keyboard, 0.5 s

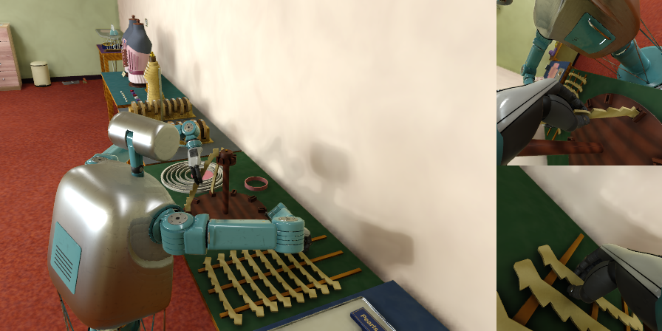R 232 934 1182, 0 100 -1, 91 0 42, 20, tips 15 29 124, 20 63 125, 4 64 125. L -181 768 1418, 23 97 -4, -13 7 99, 3, tips 16 -37 124, 21 -55 126, 5 -56 125. Base. Camera 950, 2 44 90, 100 -4 0

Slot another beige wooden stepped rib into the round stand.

R> x15 thumb -1 0 0 middle 0 -2 0 L> f11 x3
